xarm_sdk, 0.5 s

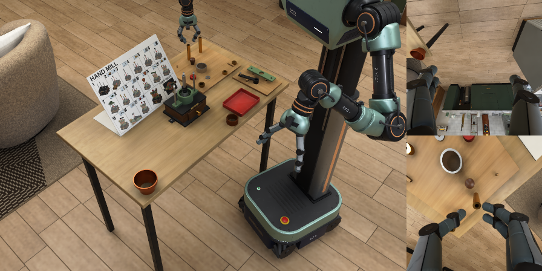R 230 -707 137, 0 1 -100, 90 -43 -1, 29, tips 0 -24 145, 12 22 146, -12 23 146. L 469 332 411, 44 8 -89, -18 98 0, 126, tips 0 75 145, 12 -74 147, -12 -74 147. Base. Camera 1069 952 1382, -33 -60 -73, -87 50 -2
right.set_servo_cartesian([230.3, -707.5, 137.5, -179.7, -0.2, 64.3])
right.set_gripper_position(197)
right.move_thumb(0.0, -23.8, 145.4)
right.move_index(11.5, 22.4, 146.2)
right.move_middle(-11.5, 22.8, 146.4)
left.set_servo_cartesian([469.2, 331.9, 410.9, 179.7, 26.8, -169.9])
left.set_gripper_position(850)
left.move_thumb(0.0, 75.1, 145.4)
left.move_index(11.5, -74.1, 146.5)
left.move_middle(-11.5, -74.1, 146.5)
base.move(0.0, 0.0, 0.0)

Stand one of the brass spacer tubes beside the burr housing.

right.set_servo_cartesian([233.5, -705.5, 130.5, -179.9, -0.2, 60.6])
right.set_gripper_position(200)
right.move_thumb(0.0, -23.9, 145.5)
right.move_index(11.5, 22.7, 146.2)
right.move_middle(-11.5, 22.9, 146.9)
base.move(-0.1, 0.0, 0.0)
